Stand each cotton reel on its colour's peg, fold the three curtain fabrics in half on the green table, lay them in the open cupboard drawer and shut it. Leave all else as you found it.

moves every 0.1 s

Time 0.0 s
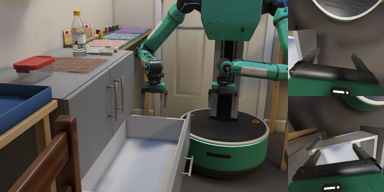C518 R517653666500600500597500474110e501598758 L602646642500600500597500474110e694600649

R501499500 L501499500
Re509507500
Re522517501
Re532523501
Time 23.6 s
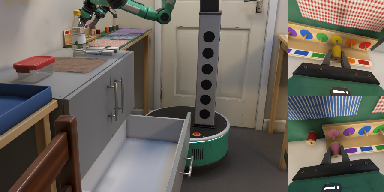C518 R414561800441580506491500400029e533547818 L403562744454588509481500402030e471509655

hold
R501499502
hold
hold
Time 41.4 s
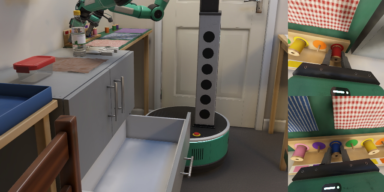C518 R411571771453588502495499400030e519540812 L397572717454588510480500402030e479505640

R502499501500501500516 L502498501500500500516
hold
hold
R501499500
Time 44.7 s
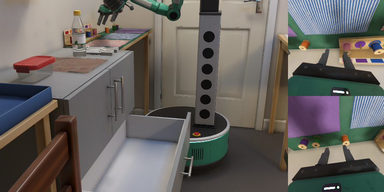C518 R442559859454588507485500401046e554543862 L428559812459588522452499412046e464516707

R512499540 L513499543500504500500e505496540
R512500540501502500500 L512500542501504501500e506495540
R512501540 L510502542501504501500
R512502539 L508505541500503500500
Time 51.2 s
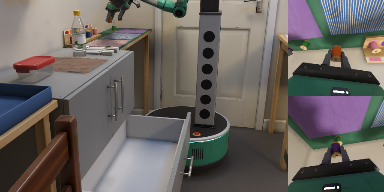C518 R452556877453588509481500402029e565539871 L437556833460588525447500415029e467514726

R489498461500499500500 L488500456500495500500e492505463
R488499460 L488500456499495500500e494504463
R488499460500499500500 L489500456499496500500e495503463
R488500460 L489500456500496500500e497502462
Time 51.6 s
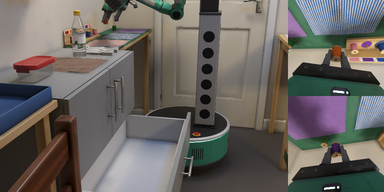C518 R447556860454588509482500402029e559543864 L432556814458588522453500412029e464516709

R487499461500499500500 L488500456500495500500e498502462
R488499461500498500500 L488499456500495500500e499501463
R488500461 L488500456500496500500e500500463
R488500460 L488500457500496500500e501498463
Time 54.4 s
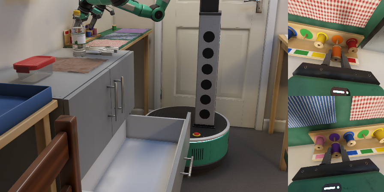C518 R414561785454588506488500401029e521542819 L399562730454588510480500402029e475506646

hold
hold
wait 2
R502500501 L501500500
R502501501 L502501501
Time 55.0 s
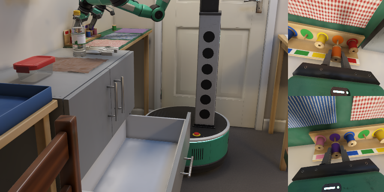C518 R414562786454588506488500401029e521542819 L399562731454588510480500402029e475506647

R501503501 L502502501
R501504501 L502503501
R501504501 L502505501
R501504500 L502505501
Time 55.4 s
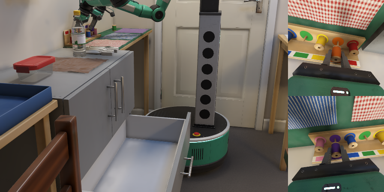C518 R414564786454588506488500401029e522542819 L400564731454588510480500402029e475507647

R502504500 L501504500
R502504501 L501504500
R501504501 L501504501
R501505501 L501504501
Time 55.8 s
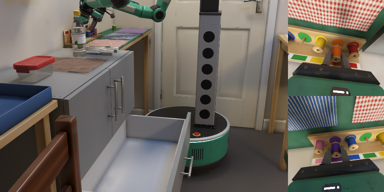C518 R414566786453588506488500401029e522542819 L400567731454588510480500402029e475508647

R501505501 L501505501
R501504501 L502506501
R501504501 L502505501
R502504500 L502505501
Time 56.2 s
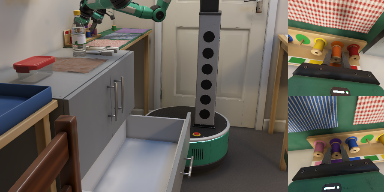C518 R414569786454588506488500401029e523543819 L400569731454588510480500402029e476509648

R502504500 L502505501e498500502
R501504501 L502504501
R501504501 L502503501
R501502501 L501502502
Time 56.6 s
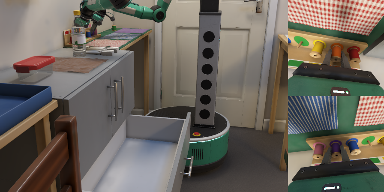C518 R414571786454588506488500401029e523543819 L400571731454588510480500402029e476509648

hold
L502499501
L502499501
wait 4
R502498500
hold
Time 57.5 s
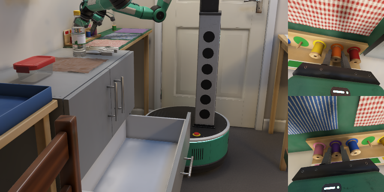C518 R414571786454588506488500401029e524543819 L400572731454588510480500402029e476509648

hold
R502499501500500500514 L502499501500500500514
hold
hold
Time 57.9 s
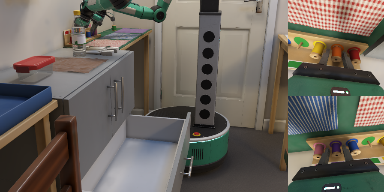C518 R415570786454588506488500401043e524543819 L400572731454588510480500402043e476509648

hold
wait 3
L501497501
R503495500 L504492500
R506490499e498499503 L507486499
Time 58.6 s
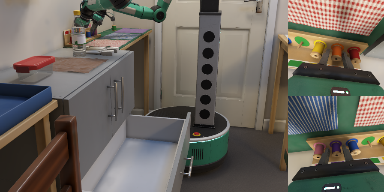C518 R415570786454588506488500401043e524543819 L400571731454588510480500402043e476509648

R509484498 L511479498
R511479499 L515475497
R514476501 L518476495499503500500
R516475506 L518481494497506499500
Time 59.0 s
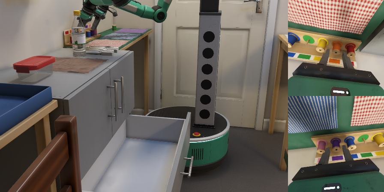C518 R419562785453588506488500401043e525544821 L406561729454588510478500402043e477505643

R515482516 L515488495496510498500
R513491526500501500500 L512494496496514497500
R512497532 L511497496496515497500
R512499533500501500500 L511499495495515497503
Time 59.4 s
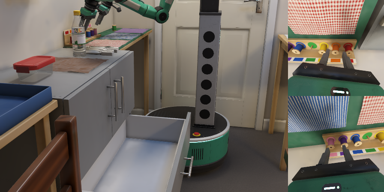C518 R425557795454588506487500401043e529545826 L412558727459591513461495408043e478501638

R511500533 L512499495495515497500
R511500533500501500500 L512499494496515497500e499488492
R511501533500501500500 L512500494496515497500
R511500533 L512500494496515497500
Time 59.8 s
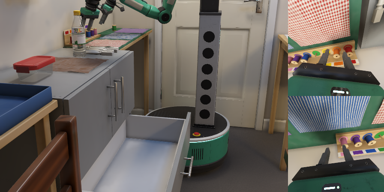C518 R429558809454588507486500401043e535547835 L416559724467593515441492420046e478496634

R510500533500501500500 L512500494495515497500
R511501532 L512500494495515497500
R511500533500501500500 L513500494496514497500
R511500533 L513500494496514497500
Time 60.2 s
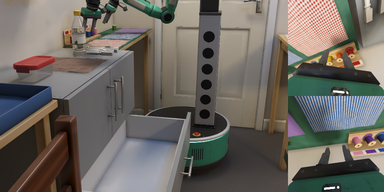C518 R433558823454588507485500401043e541547843 L421559722475595515424490436046e479493632

R511500533500501500500 L512499494495515497500
R511500533 L511499494495515497500
R511500532500501500500 L512500493496515497500
R511500532 L512500493496515497500
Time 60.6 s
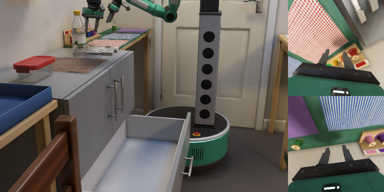C518 R437558837454588507483500401043e546546851 L426559719482597514411490455046e479490630

R511500532501501500500 L512500493495515497500
R511501533 L512500494495515497503
R511501533500501500500 L512500493496514498500
R511500533e512494519 L512499493496514497500
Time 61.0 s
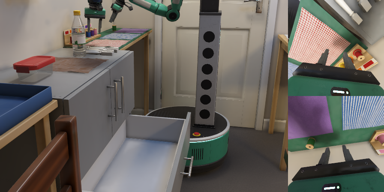C518 R441559852454588508482500402043e552544858 L431560716489599510403492477049e479488629

R511500532500501500500e512493518 L512499492495515497500
R511501532e512493516 L512500493495515497500
R510502532500501501500 L512500493496515497500
R510504531500501501505 L511500493496514497500
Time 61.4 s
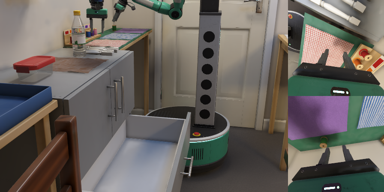C518 R444560866454588509481500402043e558542866 L436560713495600505400495500049e479486628

R508507527 L510500493496513498500
R506509522500500500504 L509499494496511498500
R505509516 L507499496497508498500
R504506510 L505500498498506499500
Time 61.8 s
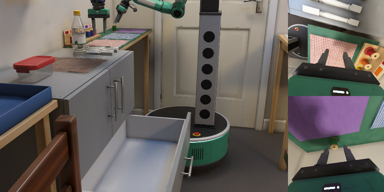C518 R447563875454588509481500402050e562540869 L439560710499600500401499516049e479485628

R502503505 L503500499
R501500502
hold
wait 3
R501499499 L501499499
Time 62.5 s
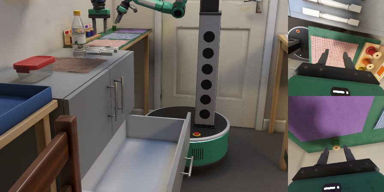C518 R447564877454588509481500402050e563540870 L440560710499600500402499519049e479485628

hold
R500500499
hold
R501499500
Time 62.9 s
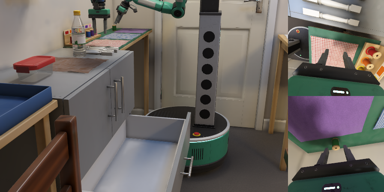C518 R447564877454588509481500402050e563540870 L440560710499600500402499519049e479485627

hold
R501500500
R499502500
R498503500
R498504501
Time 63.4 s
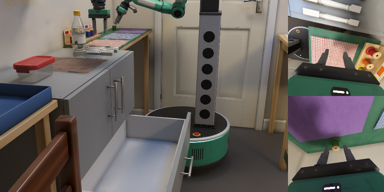C518 R446565877454588509481500402050e562540870 L440560710499600500402499519049e479485627

R499504501
R499504501
R499504501
R498505500
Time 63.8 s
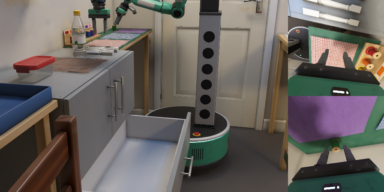C518 R445568877454588509481500402050e562540869 L440560710499600500402499519049e479485627

R498505500
R498504501500501500500
R498504501
R498504500
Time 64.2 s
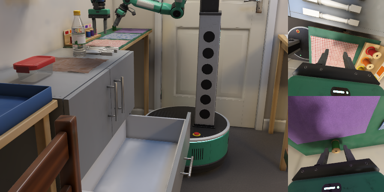C518 R444570877454588509480500402050e561540868 L440560710499600500402499519049e479485627

R499504500
R499504501
R498504501
R498504501
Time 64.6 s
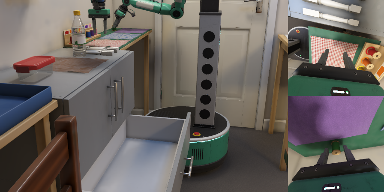C518 R443572877454588509480500402050e560541868 L440560710499600500402499519049e479485627

R498504500
R498504500
R498504501
R499504501
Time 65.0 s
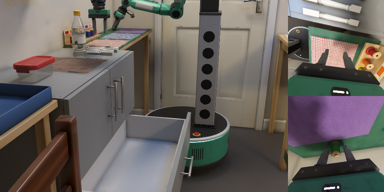C518 R442574878454588509480500402050e559541867 L440560710499600500402499519049e479485627

R499503501
hold
hold
R501499500500500500495
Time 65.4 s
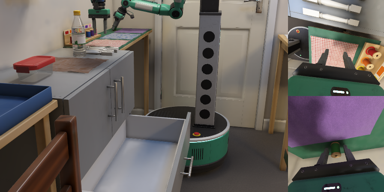C518 R441575878454588509480500402050e559541867 L440560710499600500402499519049e479485627

hold
hold
R501499500500500500495
hold
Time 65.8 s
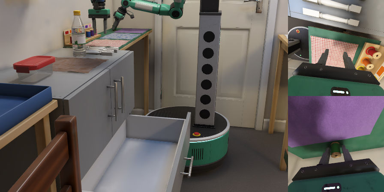C518 R441575878454588509480500402040e559541867 L440560710499600500402499519049e479485627

R501499500500500500495
hold
R501500500500500500495
hold
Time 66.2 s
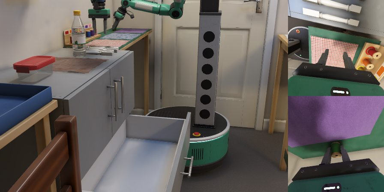C518 R441575878454588509480500402031e559541867 L440560710499600500402499519049e479485627

R501499500500500500495
hold
R501499500501500500495
hold
hold
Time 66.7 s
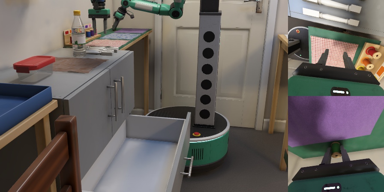C518 R441575878454588510480501402030e559541867 L440560710499600500402499519049e479485627

R501493500
R502485500
R504477499
R506471496
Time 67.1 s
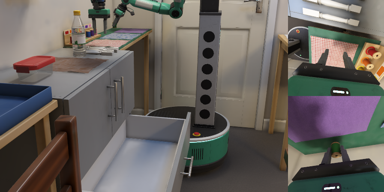C518 R442568878454588510480501402030e559540868 L440560710499600500402499519049e479485627

R512469488
R518470479
R517476469
R510483462499499500500
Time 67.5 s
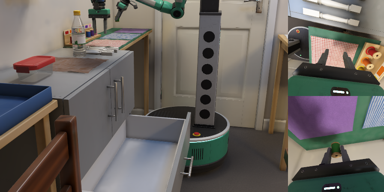C518 R449557867454588510480501402030e561540868 L440560710499600500402499519049e479485627

R499492458
R491498458500499500500
R487500457500498500500 L500499500
R487499457
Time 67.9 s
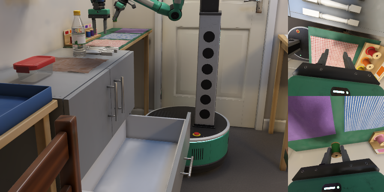C518 R445556849454588509482501402030e556544861 L440560710499600500402500519049e479485627

R487499457
R487499457499498501500
R487499457
R487499457500498500500
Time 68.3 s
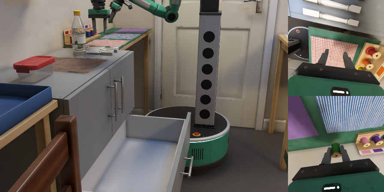C518 R439555830454588507484500401030e548546850 L440560710499600500402499519049e479485627

R488499457
R488499457
R488500457499499500500
R487499457499498500500
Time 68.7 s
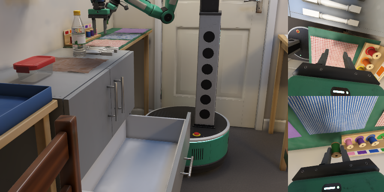C518 R434556811454589507486500401030e539547839 L440560710499600500402499519049e479485627

R487499458
R487499458500499501500
R488499458500498501500
R488499458
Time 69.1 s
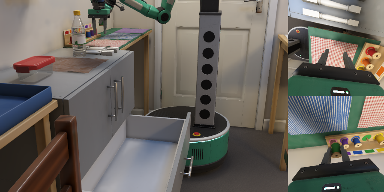C518 R428555792453588506488500401030e532546827 L440560710499600500402499519049e479485627

R488499458499499500500
R488499457499498500500
R487498458
R487499458e479490478
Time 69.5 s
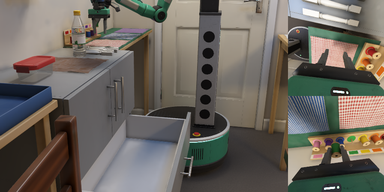C518 R423555773453588505490500401030e525543815 L440560710499600500402499519049e479485627

R485501460500499500500e473486489 Le498497501
R481503464500498500500e468482496
R477506475e469482500
R476509486e476485497
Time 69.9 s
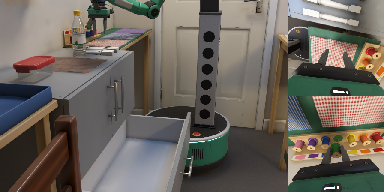C518 R414558759453588505491500400030e512536812 L440560710499600500402499519049e479485628

R480508494e484489495
R486505497499500501500e490492495
R494502499
R499500501
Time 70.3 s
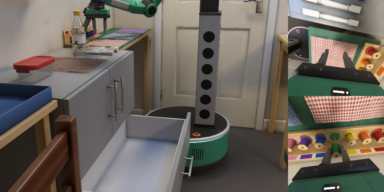C518 R409560757453588504491499400030e508533810 L440560710499600500402499519049e479485627

hold
hold
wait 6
R501500501
R501502501
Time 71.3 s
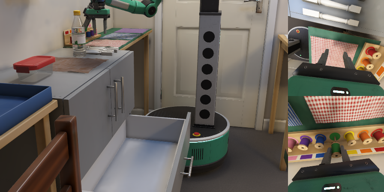C518 R408561757453588504491499400030e508533810 L440560710499600500402499519049e479485627

R501504501
R501504500
R501504500
R501504500
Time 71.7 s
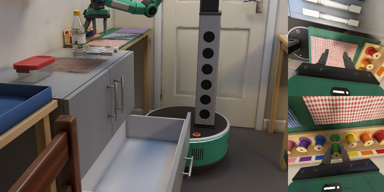C518 R408563757453588504491500400030e508533810 L440560710499600500402499519049e479485627

R501505501
R502505501
R502505501
R501504501
